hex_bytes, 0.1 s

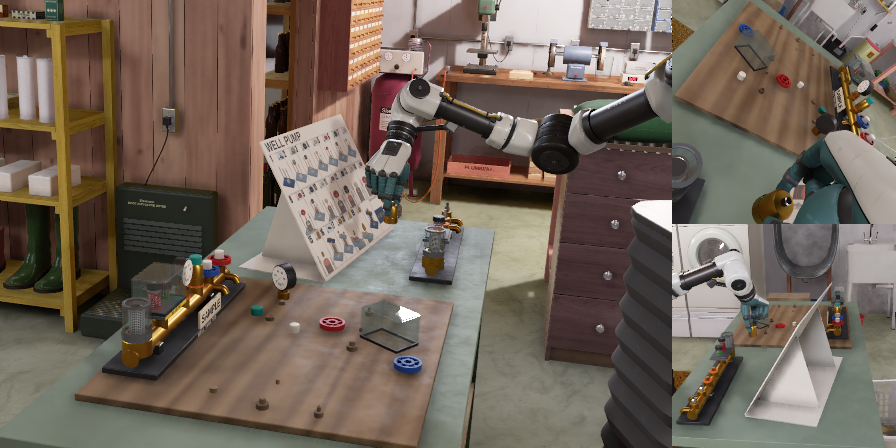R 135 461 1719, -1 100 0, -44 -1 -90, 11, tips 16 29 124, 16 65 125, 7 45 62, -10 43 56, -22 42 51. Base. Camera 1482, 1 28 96, 100 -4 0

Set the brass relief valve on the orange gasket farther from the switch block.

800800800800800800FFF80080080080080080080080080080080080080080080082479C741
